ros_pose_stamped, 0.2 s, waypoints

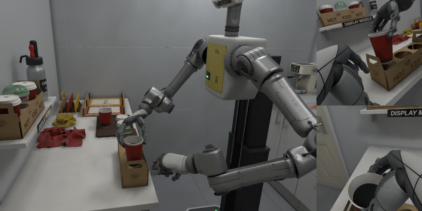R 533 188 1032, -1 61 -79, 100 2 0, 71, tips 12 8 134, 25 95 135, 6 96 135, -11 92 131. L 429 323 962, 18 -50 -85, -87 33 -37, 47, tips 12 -8 134, 16 -94 136, 6 -47 81, -11 -36 72. Base. Camera 622 1126 1505, -19 -93 -31, -98 19 2
right_pose: {position: {x: 0.5328, y: 0.1880, z: 1.0324}, orientation: {x: -0.664, y: -0.673, z: -0.227, w: 0.233}}
right_gripper: {position: 0.0714}
right_thumb: {thumb_x: 0.0116, thumb_y: 0.0077, thumb_z: 0.1336}
right_index: {index_x: 0.0250, index_y: 0.0947, index_z: 0.1353}
right_middle: {middle_x: 0.0064, middle_y: 0.0959, middle_z: 0.1353}
right_ring: {ring_x: -0.0114, ring_y: 0.0915, ring_z: 0.1315}
left_pose: {position: {x: 0.4291, y: 0.3225, z: 0.9624}, orientation: {x: 0.515, y: -0.812, z: 0.268, w: 0.062}}
left_gripper: {position: 0.0469}
left_thumb: {thumb_x: 0.0115, thumb_y: -0.0076, thumb_z: 0.1342}
left_index: {index_x: 0.0163, index_y: -0.0943, index_z: 0.1355}
left_middle: {middle_x: 0.0064, middle_y: -0.0471, middle_z: 0.0807}
left_ring: {ring_x: -0.0109, ring_y: -0.0359, ring_z: 0.0723}
base: {forward: 0.0000, left: 0.0000, turn_left: 0.000}

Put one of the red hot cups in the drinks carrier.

right_pose: {position: {x: 0.5321, y: 0.1887, z: 1.0335}, orientation: {x: -0.664, y: -0.673, z: -0.227, w: 0.233}}
right_gripper: {position: 0.0572}
right_thumb: {thumb_x: 0.0076, thumb_y: 0.0198, thumb_z: 0.1329}
right_index: {index_x: 0.0247, index_y: 0.0871, index_z: 0.1353}
right_middle: {middle_x: 0.0063, middle_y: 0.0924, middle_z: 0.1350}
right_ring: {ring_x: -0.0113, ring_y: 0.0902, ring_z: 0.1314}
left_pose: {position: {x: 0.4293, y: 0.3221, z: 0.9625}, orientation: {x: 0.524, y: -0.807, z: 0.267, w: 0.055}}
left_gripper: {position: 0.0466}
left_thumb: {thumb_x: 0.0115, thumb_y: -0.0082, thumb_z: 0.1342}
left_index: {index_x: 0.0163, index_y: -0.0938, index_z: 0.1355}
left_middle: {middle_x: 0.0064, middle_y: -0.0470, middle_z: 0.0809}
left_ring: {ring_x: -0.0109, ring_y: -0.0358, ring_z: 0.0724}
base: {forward: 0.0002, left: 0.0007, turn_left: 0.000}
